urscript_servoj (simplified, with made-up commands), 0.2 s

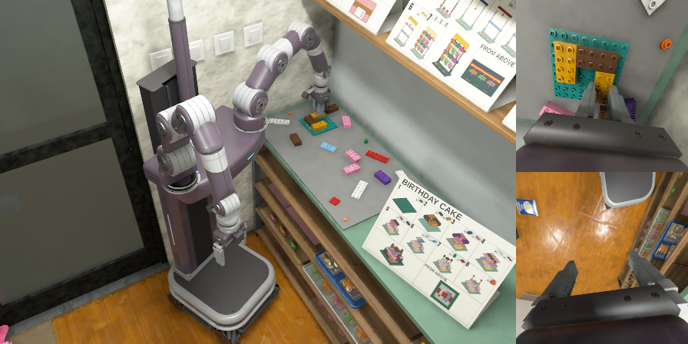R joints 14 12 26 124 0 18 -14, 326 -253 965, 0 0 -100, 0 100 0, 94. L joints 85 48 18 86 0 27 -20, 99 623 869, 0 1 -100, -91 42 0, 25. Torso joints 755. Base. Camera 977 -924 2231, -44 56 -70, 79 61 -2
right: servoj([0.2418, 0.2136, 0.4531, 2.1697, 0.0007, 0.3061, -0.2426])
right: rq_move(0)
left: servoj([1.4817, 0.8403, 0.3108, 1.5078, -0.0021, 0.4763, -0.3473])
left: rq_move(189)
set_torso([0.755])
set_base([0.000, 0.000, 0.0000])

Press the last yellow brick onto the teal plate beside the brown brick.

right: servoj([0.2375, 0.2120, 0.4525, 2.1707, -0.0023, 0.3072, -0.2353])
left: servoj([1.4819, 0.8658, 0.3142, 1.4910, -0.0021, 0.4649, -0.3459])
left: rq_move(216)
set_base([0.000, 0.000, 0.0002])
